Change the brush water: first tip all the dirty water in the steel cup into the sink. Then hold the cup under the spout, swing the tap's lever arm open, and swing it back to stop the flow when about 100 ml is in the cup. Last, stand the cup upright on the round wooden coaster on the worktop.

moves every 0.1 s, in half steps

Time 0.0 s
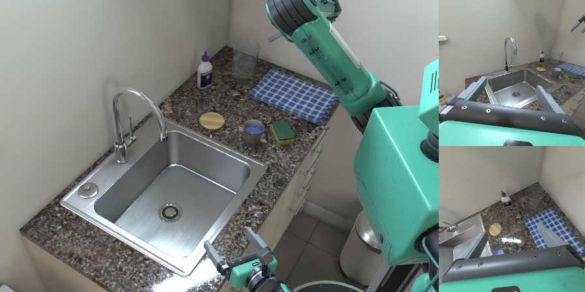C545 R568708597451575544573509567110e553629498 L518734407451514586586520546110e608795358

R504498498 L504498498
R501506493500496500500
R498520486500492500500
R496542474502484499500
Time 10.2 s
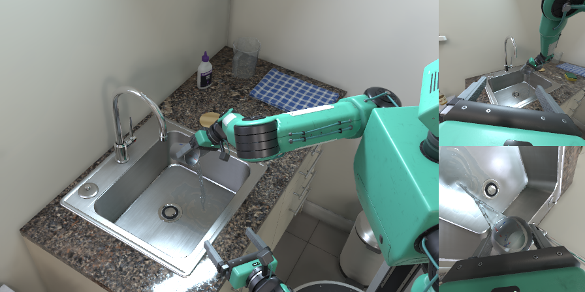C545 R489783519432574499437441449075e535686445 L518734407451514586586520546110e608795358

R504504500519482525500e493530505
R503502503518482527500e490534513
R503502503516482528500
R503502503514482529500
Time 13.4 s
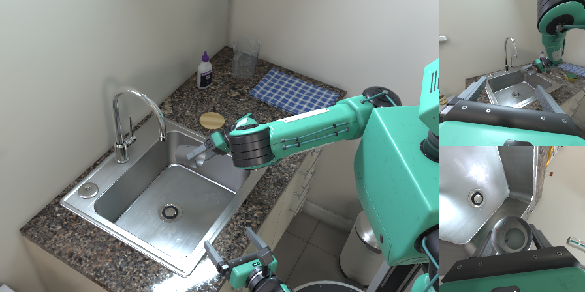C545 R496779513420557481458424451075e533695448 L518734407451514586586520546110e608795358

R515484483480510472500
R513484484478510472500e505432507
R515484483479510474500e502418527 L501500502500500500486
R515482483481510473500e507428523 L500504515497504499500
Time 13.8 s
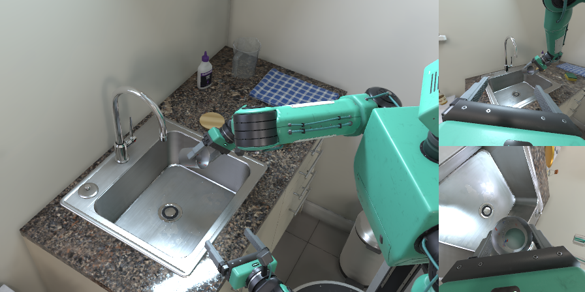C545 R498776509431569476439428467075e534681449 L518734407451514586587520546096e608795358

R515482483480510472500 L498508531495510498500
R515482483480510472500 L492516555492518497500
R515482483479510474500 L488526576490526496500
R515482483479510474500 L486530588489530494500
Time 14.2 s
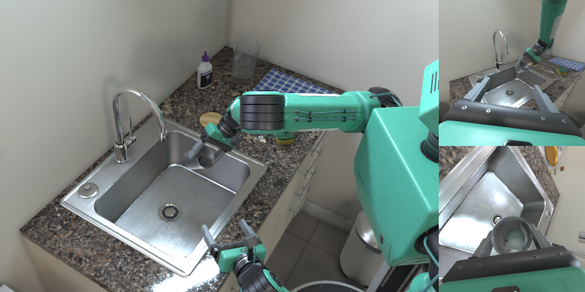C545 R501772505445578470423439483075e537669451 L515739421466521591593520531096e601793359

R515484483480510472500 L488532591486530493500
R517482482480510472500 L487532594486532493500
R517480482479510474500 L486532592486532493500
R516480481479510474500 L487530590486532493500
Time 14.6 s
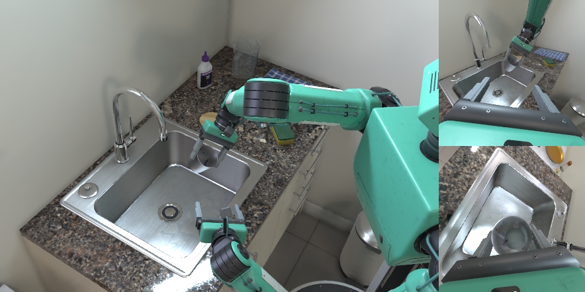C545 R504769501459582461411455498075e538662453 L511747441490532594599516505096e588787364

R516480481478510472500 L487532590486530493500e438460545
R516480481480510472500 L487532590486530493500e441456550
R516480481481510473500 L487530590486532493500
R515478479479510474500 L486530588487532495500
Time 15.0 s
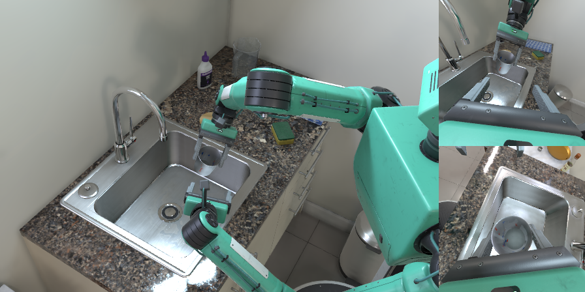C545 R507765497473582450404475511075e539658456 L508754461515541590598509480096e575777375

R515478479479510474500 L487530585487530495500
R514480481481508473500 L488528583487528495500e432426541
R513482484482508477500 L490526575487526495500e432416530
R510484487487506484500 L489520552490518496500e447426524
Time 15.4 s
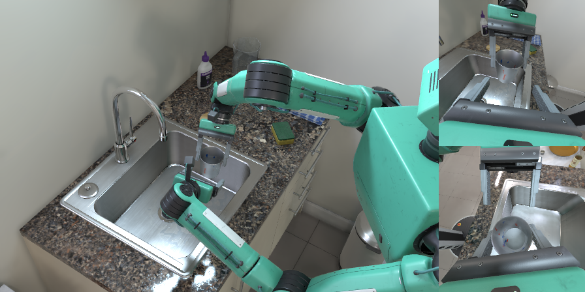C545 R509761493485578440402496520075e539655459 L505761479535548580591501459096e561762384

R509488490492504490500 L493510531495512498500e468450522
R508492493496502495500 L499502513
L503498501
R501496497500500500500
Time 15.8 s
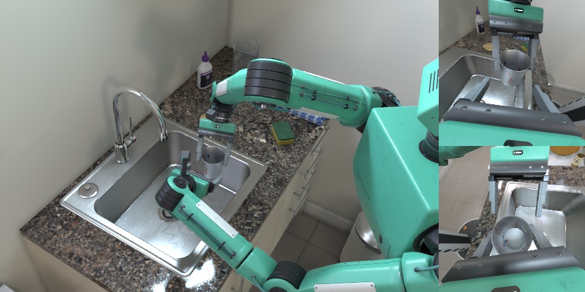C545 R510760492487577438402500521075e539655460 L504762482539549578590500456096e557756387

hold
hold
hold
R504498498
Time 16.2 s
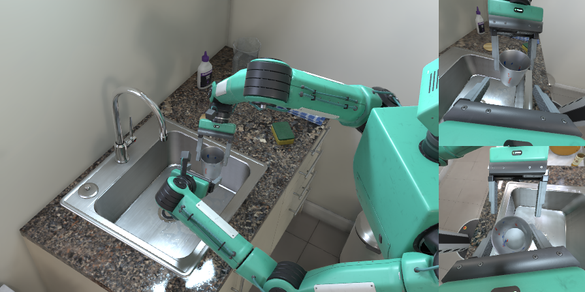C545 R510760492487577438402500521075e539655460 L504762482538549578590500456096e557756387

L505496496
hold
hold
hold
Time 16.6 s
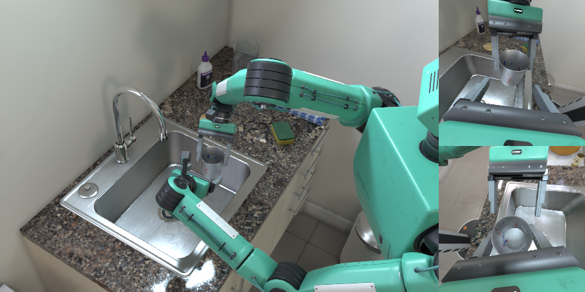C545 R510760492487577438402500521075e539655460 L504762482538549578590500456096e557756387

L511504511
L519512525
L527522539e501496513
L530528548e502496514
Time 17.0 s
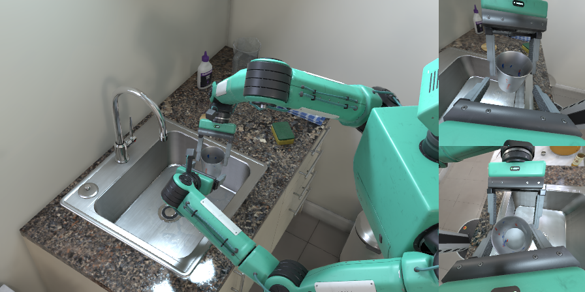C545 R510760492487577438402500521075e539655460 L508766489539549578590500456096e558757389

L527530545e505498522
L523526540500500500500e501496519
L518516527e497492510
L513508516e496492506
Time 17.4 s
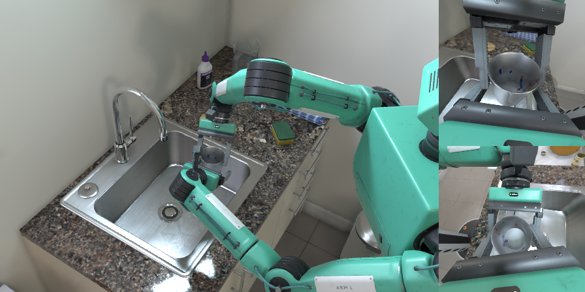C545 R510760492487577438402500521075e539655460 L512771497539549578590500456096e559756392

L507502506
hold
hold
L504498498500500500460
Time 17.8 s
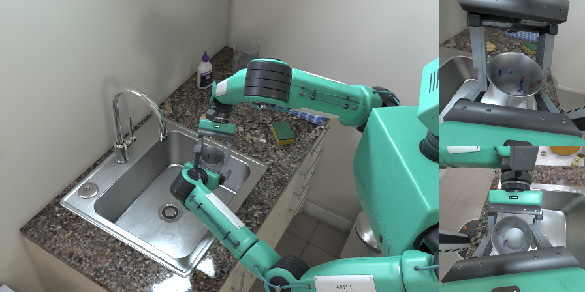C545 R510760492487577438402500521075e539655460 L512771497539549578590500456096e559756392

L504498498500500500460
L503498497500500500460
L505496496500500500460
L506496498500500500490
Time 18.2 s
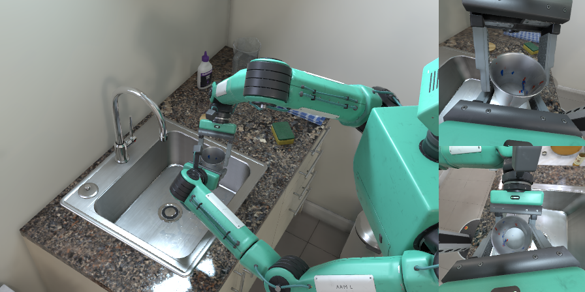C545 R510760492488577437402501520075e539655460 L512771497538549578590500456066e559756392

L506496498501500502490
L506496498501500502490
hold
hold
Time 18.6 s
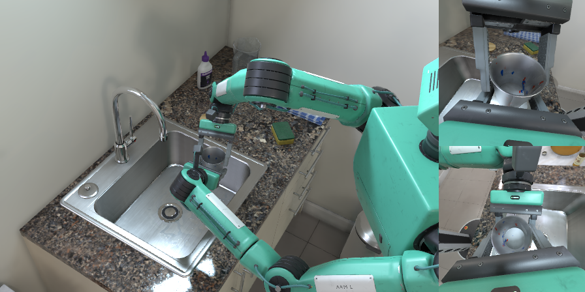C545 R511760492488577437402501520075e539655460 L512771497538549578590500456066e559756392

hold
hold
R498498501501502502525
hold
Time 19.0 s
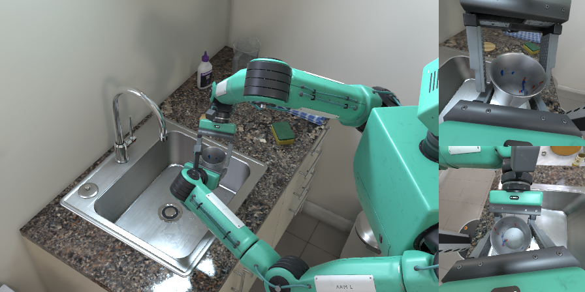C545 R510760492487577437402501521094e539655460 L512771497538549578590500456066e559756392

hold
L503498497
R505492502
R506482510
